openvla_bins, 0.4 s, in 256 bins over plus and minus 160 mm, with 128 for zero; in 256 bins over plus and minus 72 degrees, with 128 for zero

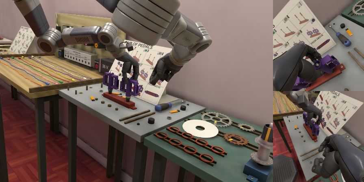R 49 -27 803, -55 79 27, 4 -30 95, 11, tips 18 29 106, 18 65 108, 7 43 74, -10 40 66, -21 39 60. L -31 -47 1026, -5 95 32, -73 18 -66, 16, tips 12 -30 124, 24 -62 124, 4 -61 123, -10 -43 55, -22 -42 51. Base. Camera 390, 9 -95 -30

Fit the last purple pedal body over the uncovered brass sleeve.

128 128 128 128 128 128 29 128 128 128 128 128 128 128 128 128 128 128 128 128 128 128 130 123 128 128 128 128 4 128 128 128 128 128 128 128 128 128 128 128 128 128 128 128 128 128 128
